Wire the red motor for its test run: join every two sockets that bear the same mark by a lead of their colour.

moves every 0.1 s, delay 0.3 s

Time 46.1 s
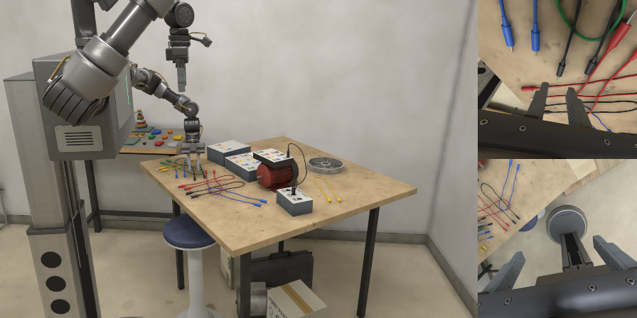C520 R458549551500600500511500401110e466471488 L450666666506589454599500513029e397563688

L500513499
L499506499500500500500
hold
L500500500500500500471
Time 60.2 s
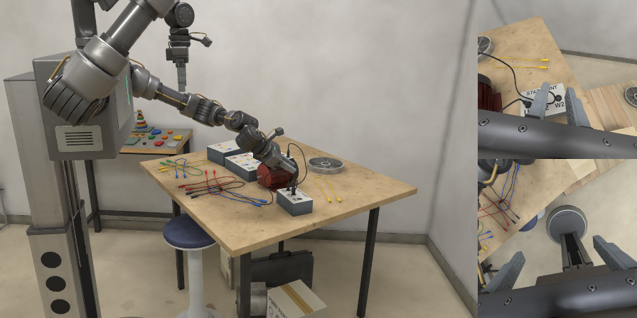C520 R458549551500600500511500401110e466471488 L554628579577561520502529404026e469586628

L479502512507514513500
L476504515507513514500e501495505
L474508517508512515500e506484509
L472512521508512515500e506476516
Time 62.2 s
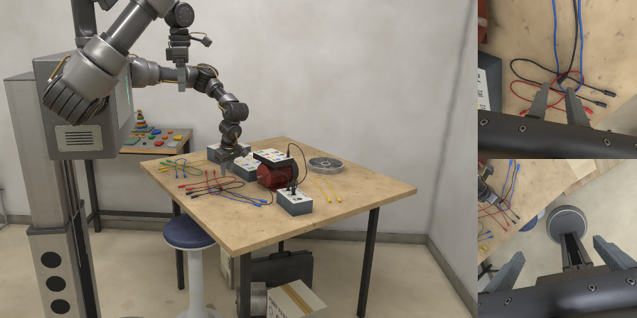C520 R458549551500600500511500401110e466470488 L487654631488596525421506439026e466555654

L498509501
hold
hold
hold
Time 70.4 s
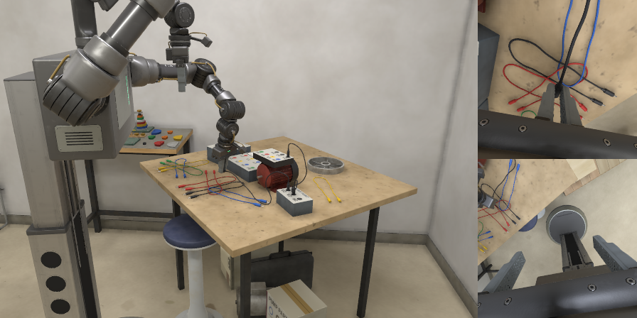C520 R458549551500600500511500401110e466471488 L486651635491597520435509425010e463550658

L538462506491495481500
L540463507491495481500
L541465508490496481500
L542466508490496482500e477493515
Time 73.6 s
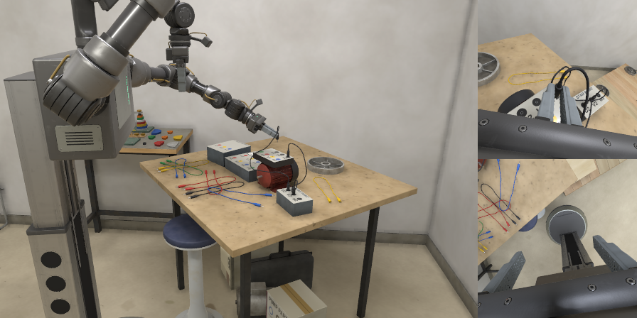C520 R458549551500600500511500401110e466470488 L544614641584547472468500405010e432556681

L517503518
L518513519
L512525512
L505531505500500500500
L501529501
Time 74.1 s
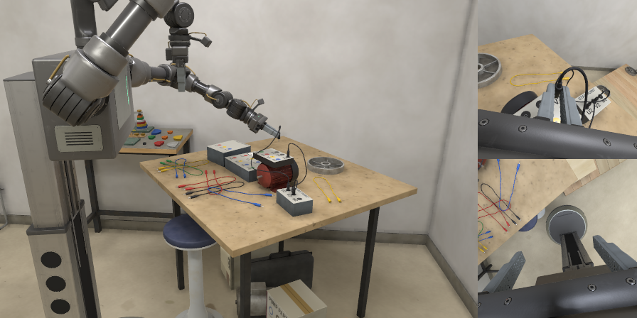C520 R458549551500600500511500401110e466471488 L547614645584547472468500405010e434556680

L499522500
L500514499
L501509500
L502506499
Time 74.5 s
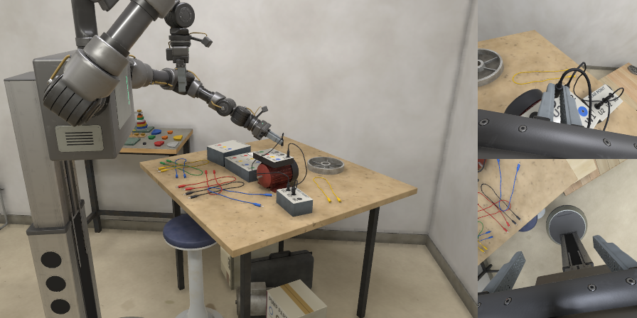C520 R458549551500600500511500401110e466471488 L550625648583547472468500405010e438561677

L501506499
L501506498
L500508499
L500511499
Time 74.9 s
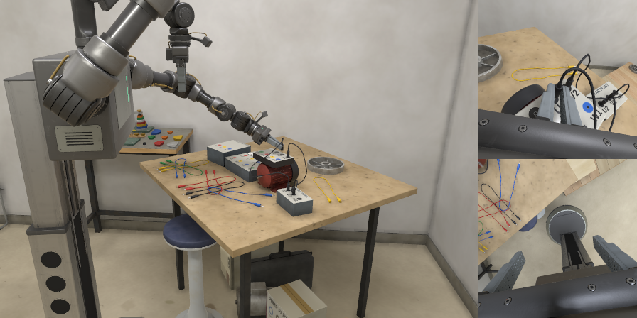C520 R458549551500600500511500401110e466471488 L551630648584547472468500405010e439564675

L499517499
L500520498
L500516498
hold
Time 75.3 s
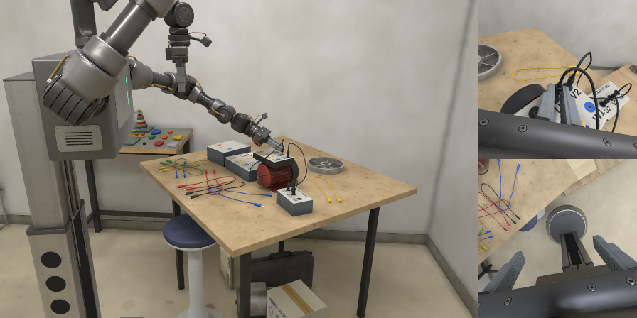C520 R457549551500600500511500401110e466471488 L551631648584546472468501405010e439566675

hold
hold
hold
L499513498
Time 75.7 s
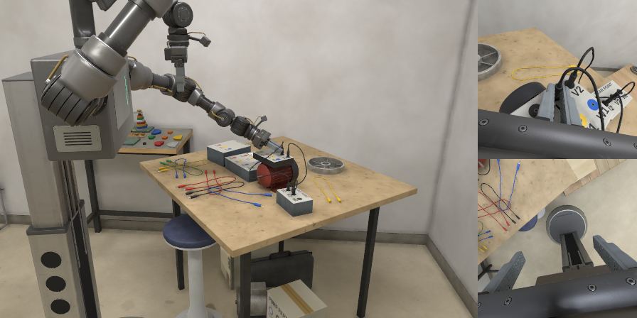C520 R457549551500600500511500401110e466471488 L551634648585545472469501405010e440568673

L499514498
hold
hold
L499507498
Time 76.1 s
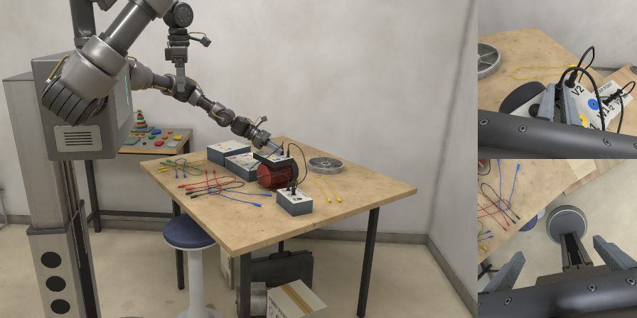C520 R457549551500600500511500401110e466471488 L551634648585545472468501405010e440568673

L499501498500501503516
L499499498
hold
hold
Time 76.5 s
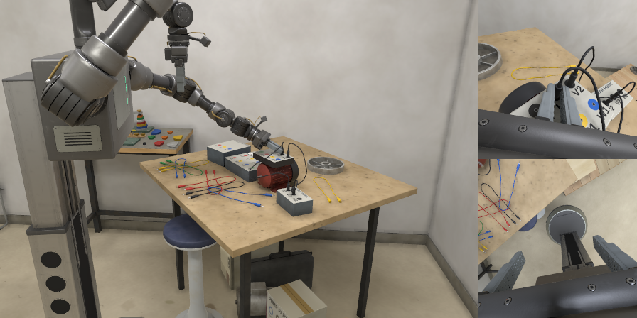C520 R457549551500600500511500401110e466471488 L551634648585545472469501405010e440568673

L497496500500500501500
L487487503500500502500
L474477506499499504500
L460474506498499510500
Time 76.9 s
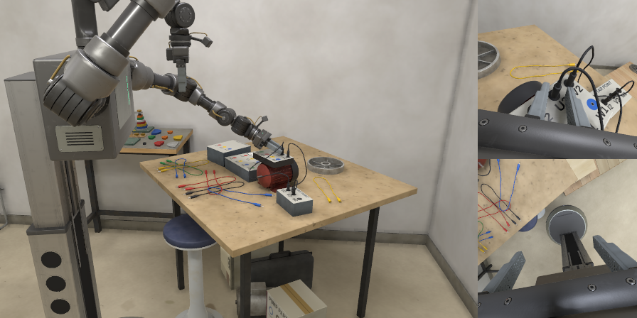C520 R458549551500600500510500401110e466471488 L551634647584546471468500405026e440567674

L451477502497499515500
L449486498496498519500
L451495495496497520500e479475512
L455502495496497521500
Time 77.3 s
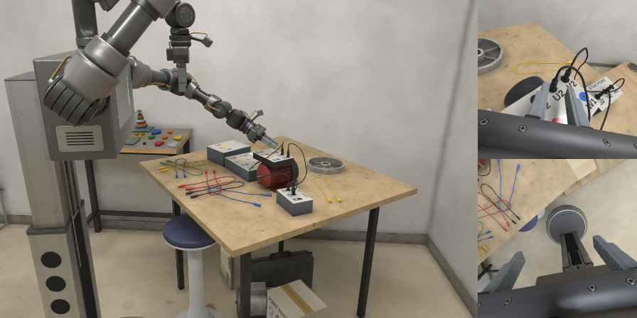C520 R458549551500600500510500401110e466471488 L542627649581551472469497405026e432560680

L456506495497497521500
L456509495497496522500
L456510494498496521500
L456511494499495521500
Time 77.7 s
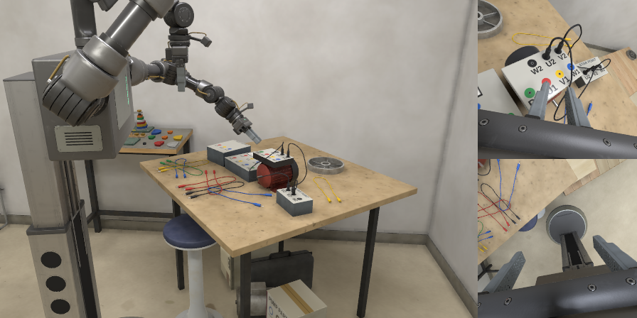C520 R458549551500600500511500401110e466471488 L523624648567568471475485404026e422550686

L456512493499495521500
L456514493500494521500
L456516494500494522500
L456517494501494521500
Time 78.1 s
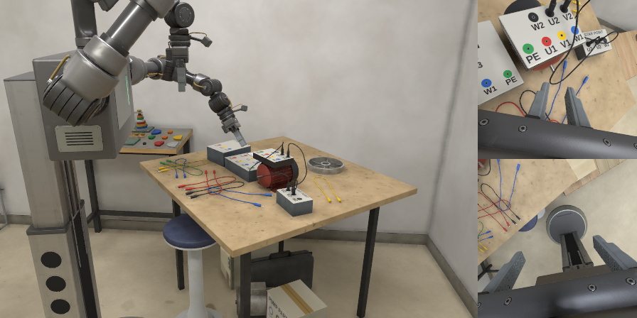C520 R458549551500600500511500401110e466471488 L507627646548583472485476404026e419547687

L455517494501494521500e510498497
L455518493502494521500e512498496
L455518493503494521500
L455520493504494520500
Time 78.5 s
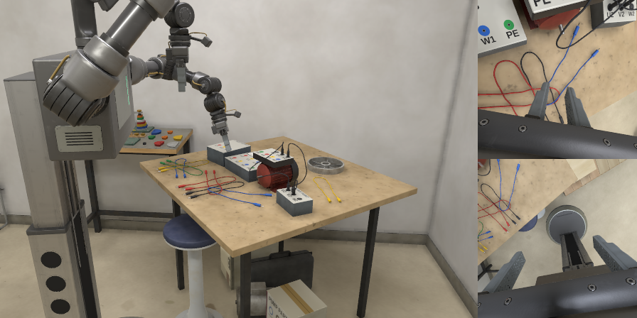C520 R458549551500600500511500401110e466471488 L490633643526593475500474403026e420546687

L454521494504493520500
L453524493505493520500
L452526494505493520500
L452531493506494519500
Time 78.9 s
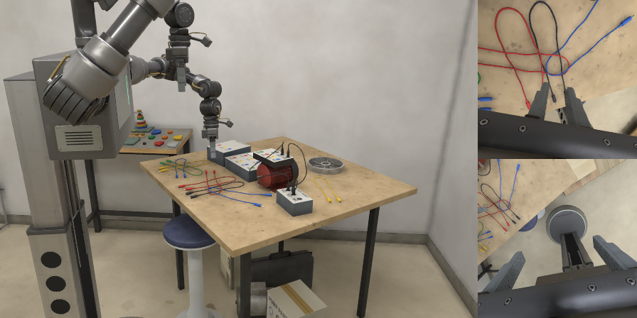C520 R458549551500600500511500401110e466470488 L472640641502598479515479403026e425547685

L455534494506495517500
L465535495505496513500e517519489
L478531497503497507500
L490520498501499503500
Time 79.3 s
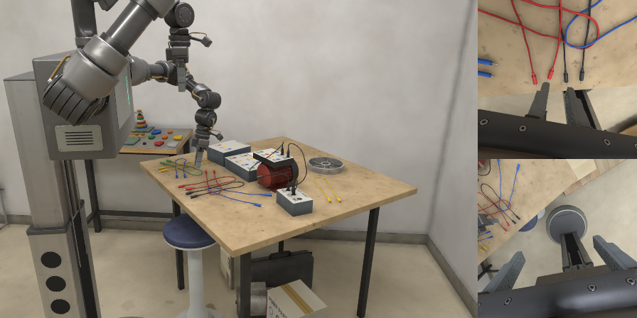C520 R458549551500600500511500401110e466470488 L454650638478596485528491404026e430552682

L495509499
hold
hold
hold
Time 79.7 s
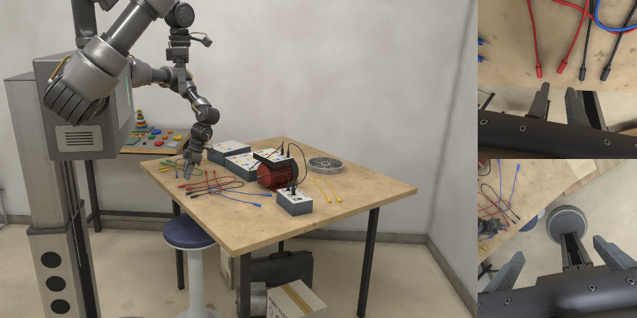C520 R458549551500600500511500401110e466471488 L444662637466593488532500405026e435559679

L504505500499503504500
L506511500498507509500
L508518500498509512500
L508521499498509511500
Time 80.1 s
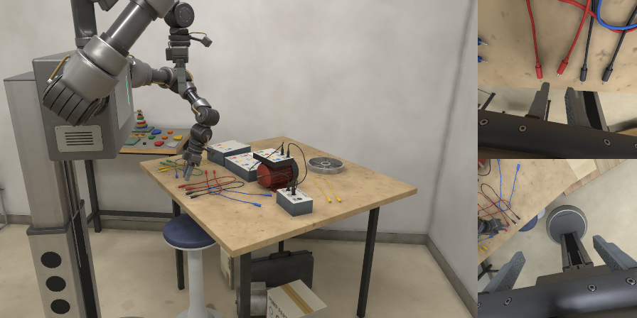C520 R458549551500600500511500401110e466471488 L443663637466593488532500405026e435559679

L506522500498506507500
L502520500499503503500
L500513501500501501500
L499505500
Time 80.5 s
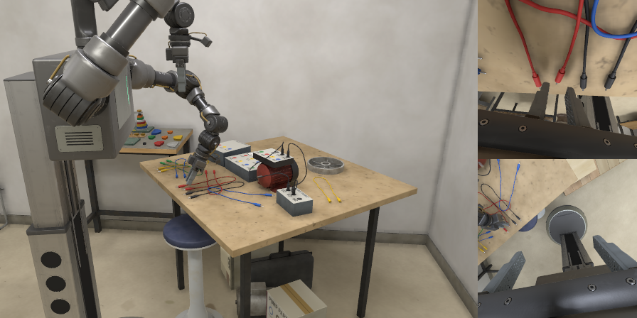C520 R458549551500600500511500401110e466471488 L446669637453588490522500403026e445565671

hold
L500500499500500500474
hold
hold
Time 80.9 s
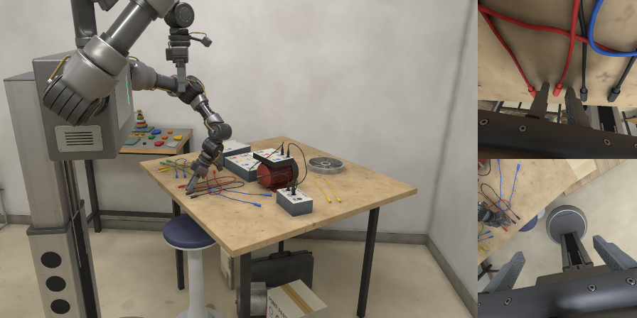C520 R458549551500600500511500401110e466471488 L446674637450586490519500402026e449569667

hold
hold
L500499500
L500496501500500499500
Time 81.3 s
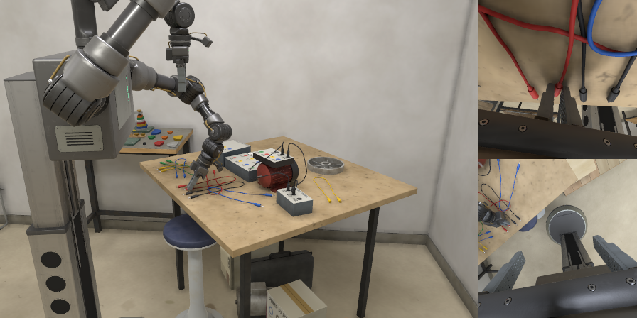C520 R458549551500600500511500401110e466471488 L446675637450586490519500402011e449569667

L502482505501500497500
L504467511503499494500
L509459523505499489500
L511460534507499485500
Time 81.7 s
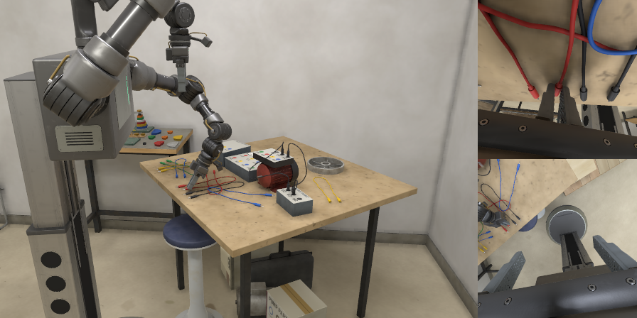C520 R458549551500600500511500401110e466471488 L446674637450586490519500402010e448569667

L514465542508498481500
L515470544508498480500
L516475545508498480500
L516477546507498481500
